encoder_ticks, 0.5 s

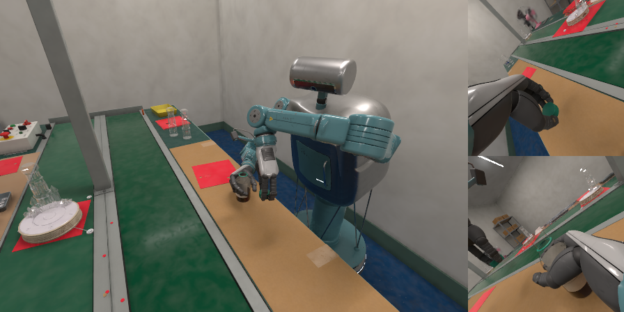R joints 47 24 -50 123 5 -37 117, 551 62 68, 14 98 -11, 99 -14 0, 25, tips 15 22 125, 21 70 126, 4 53 126. L joints 140 25 -103 101 92 -115 141, 563 183 142, 0 0 -100, -29 -96 0, 25, tips 15 -24 124, 24 -64 126, 6 -65 125. Torso joints 79. Camera 896 640 567, -40 -78 -47, -89 46 -2
2586,2319,1479,3447,2099,1629,3378,25,15,22,125,21,70,126,4,53,126,3641,2335,877,3203,3099,737,3655,25,15,-24,124,24,-64,126,6,-65,125,79

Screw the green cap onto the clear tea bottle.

2587,2320,1479,3450,2100,1626,3378,0,16,35,121,21,61,124,4,51,123,3725,1976,683,2796,3504,734,3933,10,16,-37,122,23,-56,124,6,-60,123,78
